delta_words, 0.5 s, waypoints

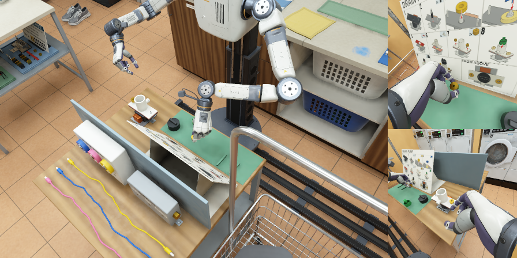R -380 976 1135, 60 74 -29, -43 -1 -90, 20, tips 15 22 125, 16 71 126, 6 43 74, -10 40 66, -22 39 60. L -90 1074 778, -30 95 -2, -4 0 100, 10, tips 15 -29 124, 15 -63 125, 7 -44 64, -10 -42 57, -22 -41 51. Base. Camera 1146, -7 79 61, 100 8 0

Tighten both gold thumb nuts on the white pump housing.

R left 6 down 33 near 79 tipaway 2 ccw 28 tipleft 11 open 1t500500500i500499500m500500500r500500499l500500500 L left 113 up 27 away 86 ccw 12 close 10t501489497i501510497m500499499r499499499l500500500 B500500500
